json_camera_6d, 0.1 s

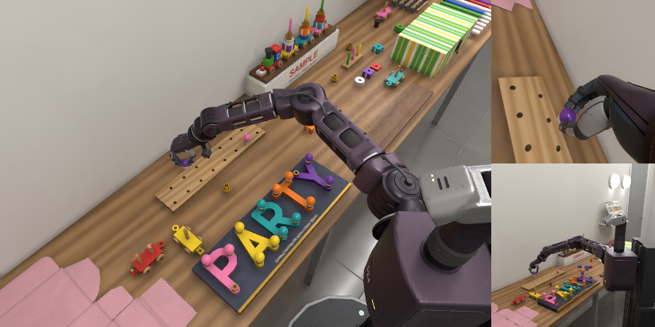R -189 -5 1139, -1 61 79, -100 -8 5, 18, tips 13 22 104, 20 52 105, 5 53 105, -8 34 52, -17 33 47. Base. Camera 994, -1 -61 -79
{"arm": {"position": [-0.189, -0.005, 1.139], "rotation": [-0.098, 0.786, -0.610, -0.995, -0.083, 0.052], "gripper": 0.018, "thumb": [0.013, 0.022, 0.104], "index": [0.020, 0.052, 0.105], "middle": [0.005, 0.053, 0.105], "ring": [-0.008, 0.034, 0.052], "little": [-0.017, 0.033, 0.047]}, "base": [0.000, 0.000, 0.000]}

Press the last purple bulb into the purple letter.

{"arm": {"position": [-0.141, -0.021, 1.121], "rotation": [-0.097, 0.786, -0.610, -0.994, -0.107, 0.021], "gripper": 0.003, "thumb": [0.014, 0.038, 0.100], "index": [0.018, 0.043, 0.103], "middle": [0.005, 0.045, 0.102], "ring": [-0.008, 0.034, 0.050], "little": [-0.017, 0.033, 0.045]}, "base": [0.000, 0.000, 0.000]}
